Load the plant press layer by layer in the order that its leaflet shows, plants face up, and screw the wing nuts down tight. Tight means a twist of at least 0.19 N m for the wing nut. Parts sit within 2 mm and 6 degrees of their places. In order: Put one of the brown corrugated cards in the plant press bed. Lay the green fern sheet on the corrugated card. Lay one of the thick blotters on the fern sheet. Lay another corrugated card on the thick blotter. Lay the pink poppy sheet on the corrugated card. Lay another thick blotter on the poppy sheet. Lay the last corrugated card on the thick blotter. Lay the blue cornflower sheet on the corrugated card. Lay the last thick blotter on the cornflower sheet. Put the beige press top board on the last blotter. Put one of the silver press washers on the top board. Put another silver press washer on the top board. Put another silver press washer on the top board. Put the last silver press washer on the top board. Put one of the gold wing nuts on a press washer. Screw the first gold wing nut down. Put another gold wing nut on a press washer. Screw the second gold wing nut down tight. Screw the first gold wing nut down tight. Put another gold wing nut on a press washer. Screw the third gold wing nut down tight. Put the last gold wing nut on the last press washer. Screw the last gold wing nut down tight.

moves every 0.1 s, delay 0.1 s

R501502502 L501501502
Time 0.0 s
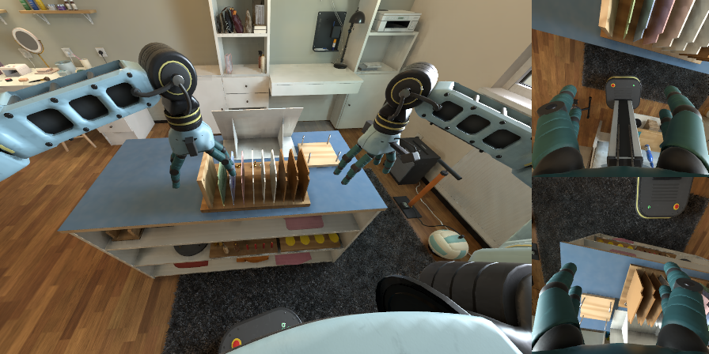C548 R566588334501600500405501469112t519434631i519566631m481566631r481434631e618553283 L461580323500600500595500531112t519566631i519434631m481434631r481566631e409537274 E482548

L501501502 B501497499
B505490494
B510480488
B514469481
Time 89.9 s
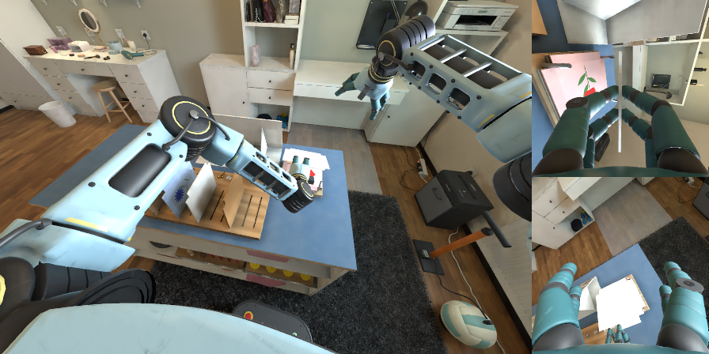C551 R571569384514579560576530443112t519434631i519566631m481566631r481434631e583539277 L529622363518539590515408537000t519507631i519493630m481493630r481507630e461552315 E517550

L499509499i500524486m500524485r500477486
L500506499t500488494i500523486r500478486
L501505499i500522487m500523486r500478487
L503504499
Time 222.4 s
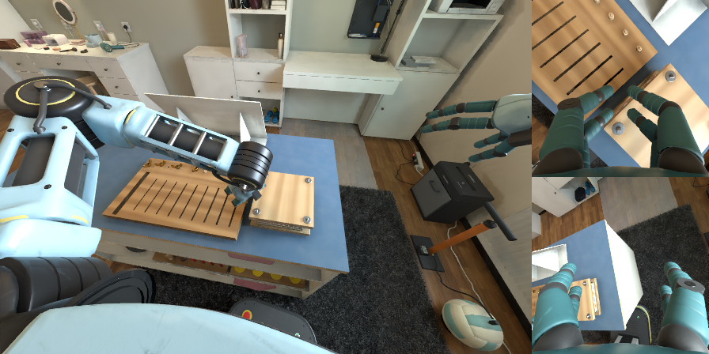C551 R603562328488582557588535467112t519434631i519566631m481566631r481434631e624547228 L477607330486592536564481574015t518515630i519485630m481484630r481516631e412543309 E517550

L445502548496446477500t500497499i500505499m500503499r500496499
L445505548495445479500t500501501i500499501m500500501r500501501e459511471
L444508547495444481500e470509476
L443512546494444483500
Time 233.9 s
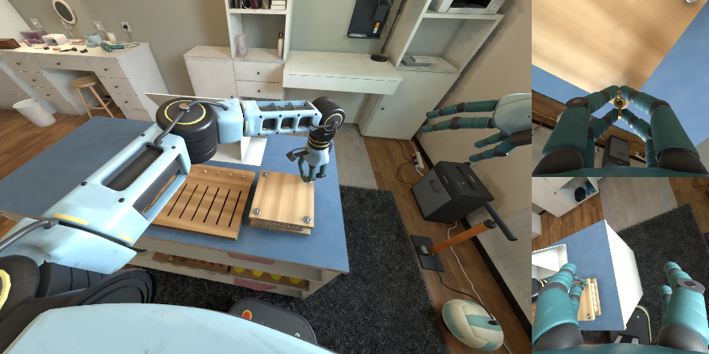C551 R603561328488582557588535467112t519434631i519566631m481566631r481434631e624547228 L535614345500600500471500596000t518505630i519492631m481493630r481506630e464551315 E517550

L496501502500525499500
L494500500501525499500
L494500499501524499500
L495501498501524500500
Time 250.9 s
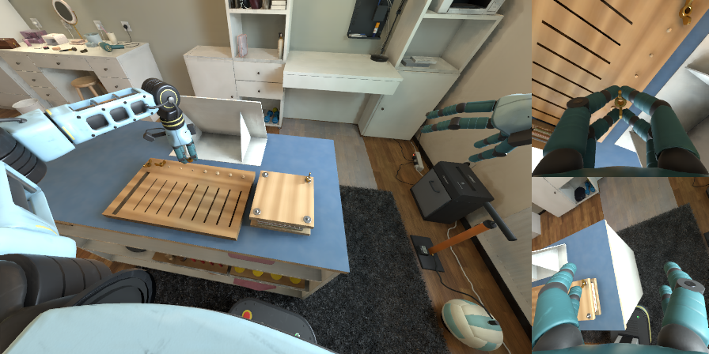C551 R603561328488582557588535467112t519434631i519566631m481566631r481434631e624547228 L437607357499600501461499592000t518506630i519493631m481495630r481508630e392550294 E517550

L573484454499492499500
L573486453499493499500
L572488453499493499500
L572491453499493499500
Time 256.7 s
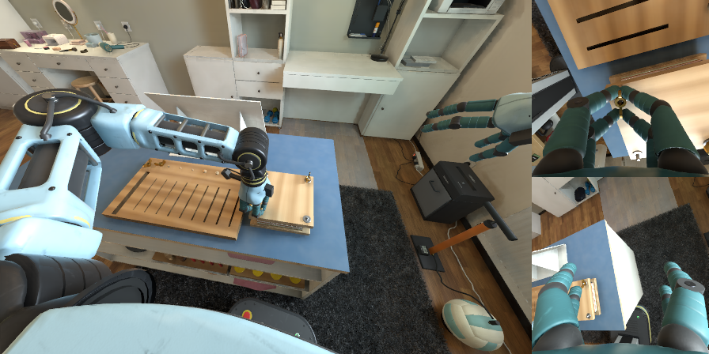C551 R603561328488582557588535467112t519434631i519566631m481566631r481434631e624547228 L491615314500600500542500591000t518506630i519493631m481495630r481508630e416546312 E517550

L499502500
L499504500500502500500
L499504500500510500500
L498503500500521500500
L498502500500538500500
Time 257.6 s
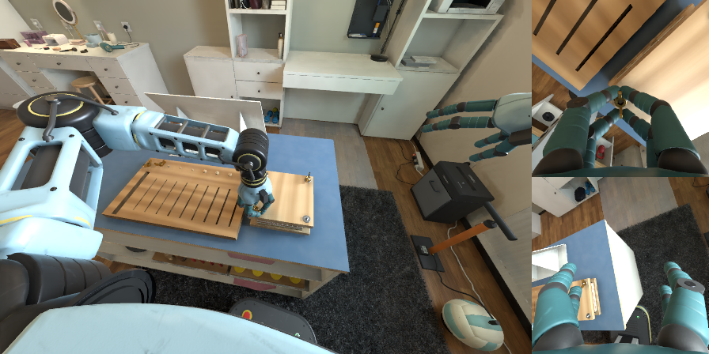C551 R603561328488582557588535467112t519434631i519566631m481566631r481434631e624547228 L491615314500600500590500544000t518506630i519493631m481495630r481508630e416547312 E517550

Lt500501500i500499500m500499500r500501500
Lt500503500i500497500m500497500r500503500
Lt500505500i500495500m500495500r500504500
Lt500508500i500494499m500492500r500507500
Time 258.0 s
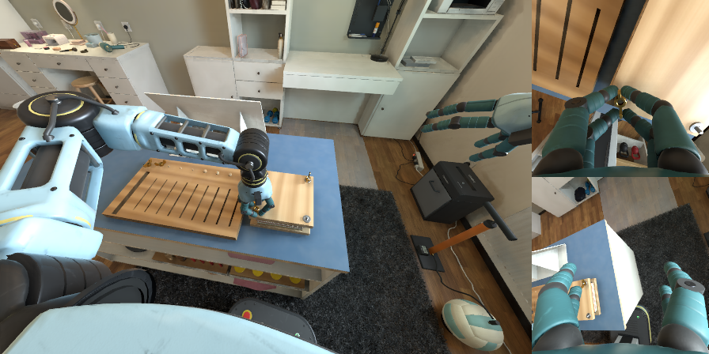C551 R603561328488582557588535467112t519434631i519566631m481566631r481434631e624547228 L491615314499600500597501524005t518509631i519489631m481491631r481511630e417547312 E517550

L499502499t500506500i500495499
Li500497500m500496500r500502501
L499500498i500499500
L499494499500498499500
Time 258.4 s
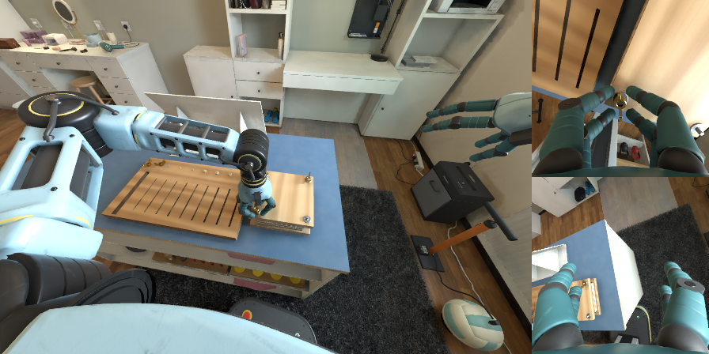C551 R603561328488582557588535467112t519434631i519566631m481566631r481434631e624547228 L491616314499600500597501524015t518515631i519484631m481485631r481516631e417547312 E517550

L499487499499495497500t500496500i500504500m500504500r500495500
L498485498495483492500r500495500
L496486496491469488500t500496500i500504500m500504500r500495500
L495490495485457484500t500496500i500504500m500504500r500495500
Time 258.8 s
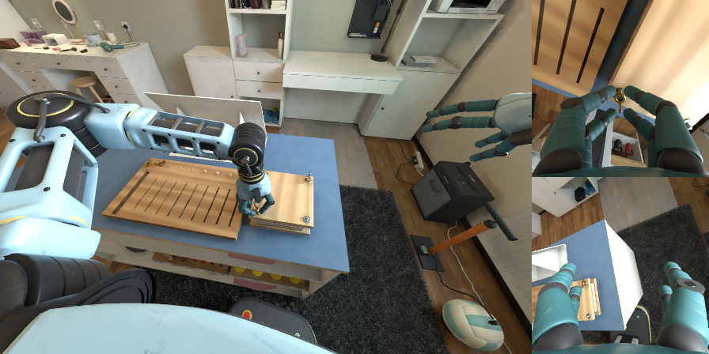C551 R603561328488582557588535467112t519434631i519566631m481566631r481434631e624547228 L491611314506600496592496538008t518511631i519488631m481488631r481511631e412547310 E517550

L494492495481451483500t500496500i500504500m500504500r500495500
L495496495479451484500t500496500i500504500m500504500r500495500e464508476
L495498495478456487500t500501500i500504500m500504500r500496500
L497504496483469491500t500501500i500504500m500504500
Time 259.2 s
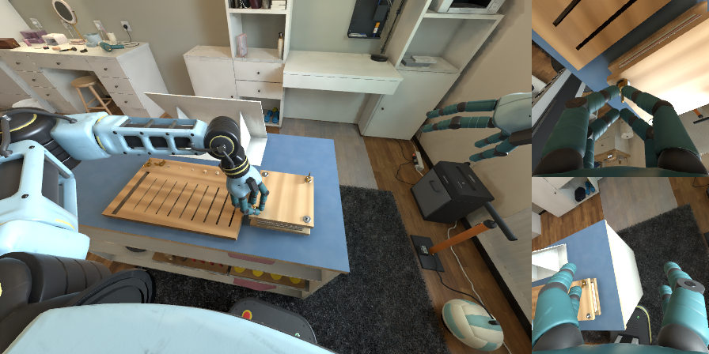C551 R603561328488582557588535467112t519434631i519566631m481566631r481434631e624547228 L490609312529595485559495581001t518509631i519492631m481492631r481506632e400550302 E517550

L498508498489482495500t500496498i500504498m500505498r500495497
L499510503t500484493i500517490m500519489r500480488
L501511510t500476486i500530478m500533476r500466475
L507509517t501472480i500538466m500540464r500459463
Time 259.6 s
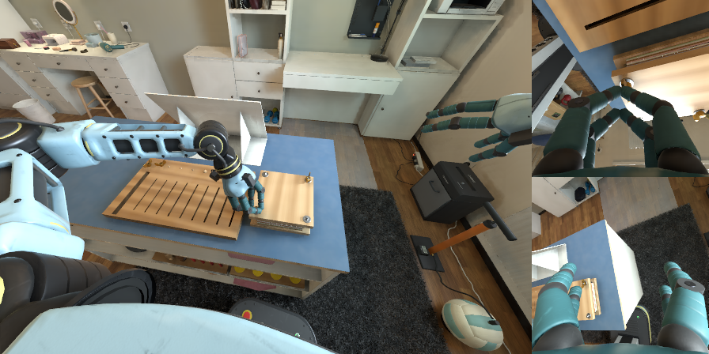C551 R603561328488581557588535467112t519434631i519566631m481566631r481434631e624547228 L490610314536591482545500589000t517504628i519495630m481495630r481504630e398552301 E517550

L514508522500500500500t501478486i500532474m500534473r500465471
L521507519t501483491i500528480m500529479r500470478
L524507511t501487494i500523485m500524484r500475483
L523507497t501489495i500521488m500521487r500478486
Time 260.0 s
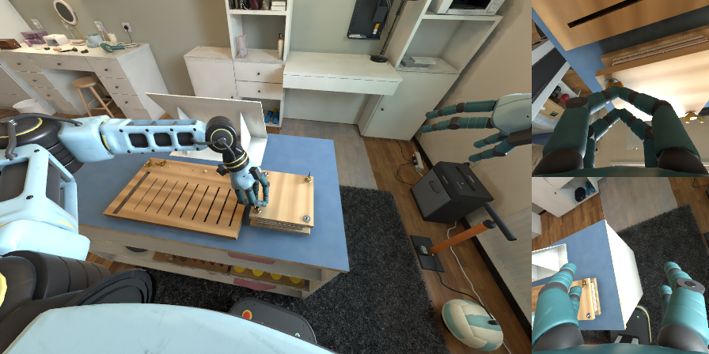C550 R603561329488581557588535467112t519434631i519566631m481566631r481434631e625547229 L495611319535592481544501590000t517503628i519492630m481494630r481504630e404552306 E517550

L520507487t502492496i500520490m500519489r500480488
L512507477t502496498i500515494m500513493r500486492
L501506470t501500501i500509498m500507497r500492497
L487502470
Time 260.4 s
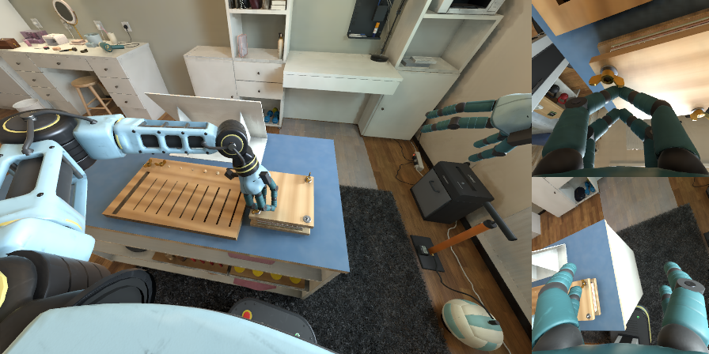C551 R603562328488582556588535467112t519434631i519566631m481566631r481434631e624547228 L499612312535592481544501590000t518505629i519493630m481493630r481504631e405552306 E517550

L477500474t500497499i500509497m500509496r500491496
L473501486t500495498i500510495m500511495r500488494
L475502498t500494497i500511494m500512494r500487493
L481502511t500493497i500512494m500514494r500486493
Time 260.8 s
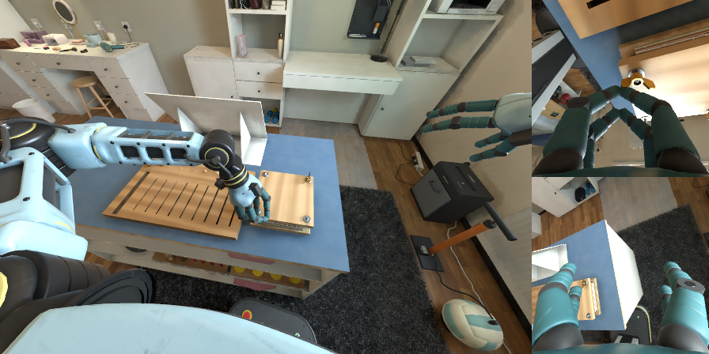C551 R603561328488582557588535467112t519434631i519566631m481566631r481434631e624547228 L492612307537591482545500589000t518505630i519494630m481493631r481504631e398553301 E517550

L488502513t501492496i500513493m500515492r500485492
hold
L498501504t501500500i500503499m500504498r500495498
Lt500501500i500502499m500502498r500497498
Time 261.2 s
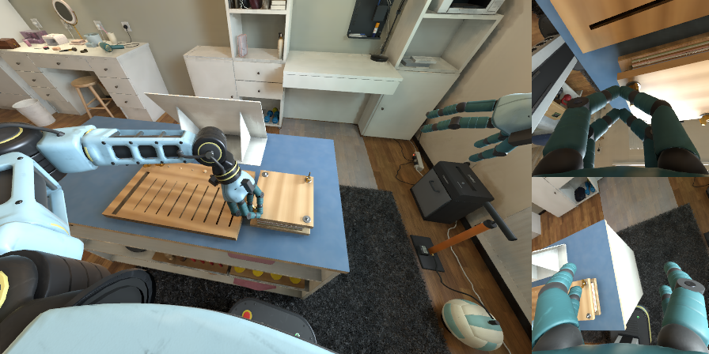C551 R603561328488582557588535467112t519434631i519566631m481566631r481434631e624547228 L490612310536591482545500589000t519505630i519493630m481493631r481505631e397553299 E517550

Li500502499
L500501499m500503498r500497498
hold
L499501500
L500501505
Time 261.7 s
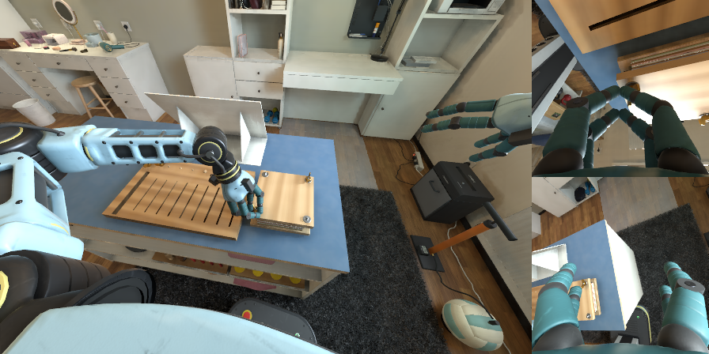C551 R603561328488582557588535467112t519434631i519566631m481566631r481434631e624547228 L490612310536591482545500589000t518506630i519493630m481492630r481505630e397553299 E517550

L502501512
L507501521
L514501525
L521501521
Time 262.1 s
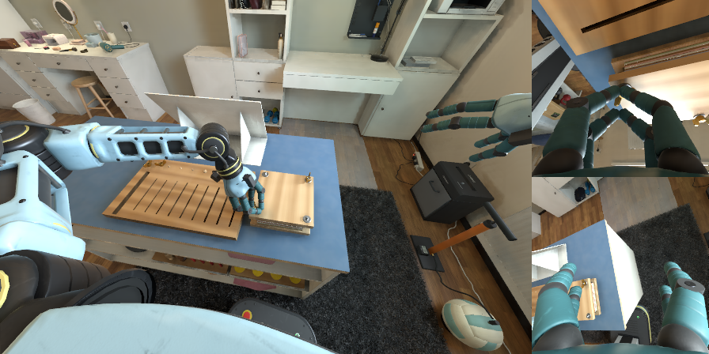C551 R603561328488582557588535467112t519434631i519566631m481566631r481434631e624547228 L492612317536591481545501589000t518506630i519493630m481492630r481505630e400553302 E517550

L524501512
L523501498
L519501486t500499500
L510501476i500503499
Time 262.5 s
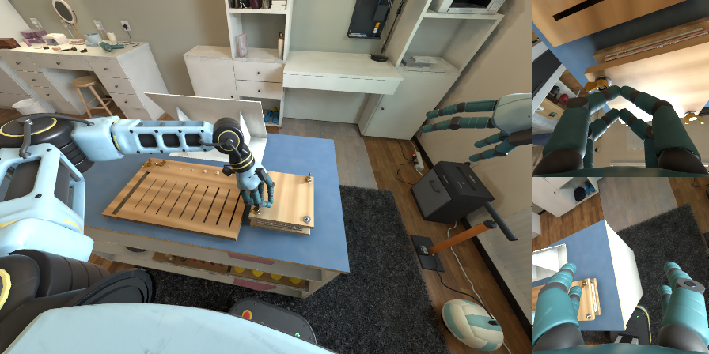C551 R603561328488582557588535467112t519434631i519566631m481566631r481434631e624547228 L499612317536592481545501589000t518507630i519493630m481492630r481505630e406553306 E517550

L501501470
L490501469
L482501472
L475502482
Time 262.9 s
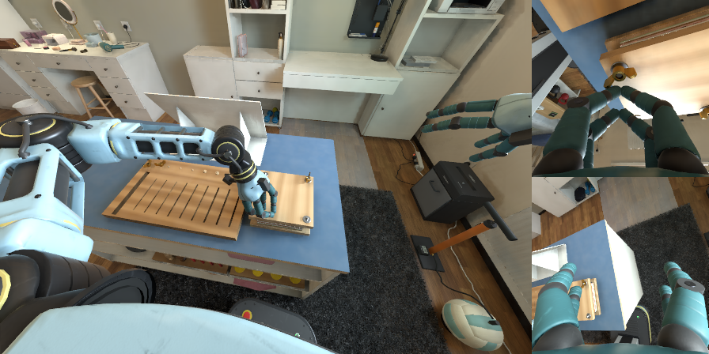C551 R603561328488582557588535467112t519434631i519566631m481566631r481434631e624547228 L498612308536592482545500589000t518507630i519494630m481492630r481505630e403553304 E517550

L474502493
L477502507t500497499i500504498m500505498r500495498
L484502518t500486493i500520489m500521489r500479488
L494501527t500476485i500534474m500535474r500466473e502497502
